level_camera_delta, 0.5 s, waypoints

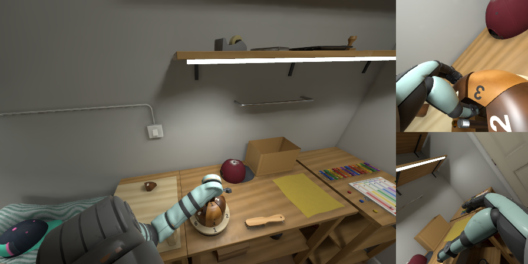R 420 464 -68, -25 2 97, 97 -6 25, 81, tips 13 -10 103, 18 89 104, 3 90 105. L 39 609 458, -2 100 3, 21 4 -98, 48, tips 12 -9 104, 18 -69 105, 3 -69 105. Base. Head 46 28. Camera 1539, -1 48 88, 100 1 0

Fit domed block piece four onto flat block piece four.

R500500500500500500500t500500500i500500500 L500503500500500500507t500504500i500496500m500496500 B500500500 E500500
